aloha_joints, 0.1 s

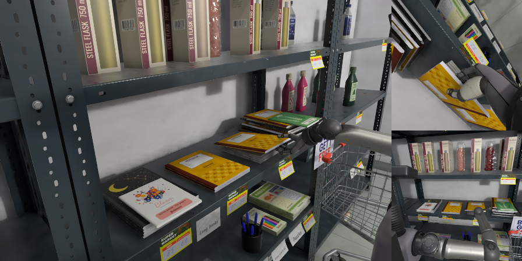R joints 126 96 63 109 71 44 22, 545 -409 69, 100 -1 8, 8 0 -100, 19, tips 13 28 104, 18 59 106, 3 59 105, -11 59 102. Torso joints 594. Base. Camera 57 502 459, 68 -65 -32, -70 -71 -5
[2.194, 1.668, 1.102, 1.911, 1.248, 0.770, 0.379, 0.23, 0.013, 0.028, 0.104, 0.018, 0.059, 0.106, 0.003, 0.059, 0.105, -0.011, 0.059, 0.102, 0.594, 0.000, 0.000, 0.000]

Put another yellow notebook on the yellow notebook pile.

[2.195, 1.668, 1.103, 1.912, 1.249, 0.772, 0.378, 0.19, 0.013, 0.030, 0.104, 0.018, 0.058, 0.106, 0.003, 0.058, 0.105, -0.011, 0.060, 0.102, 0.594, 0.000, 0.000, 0.000]
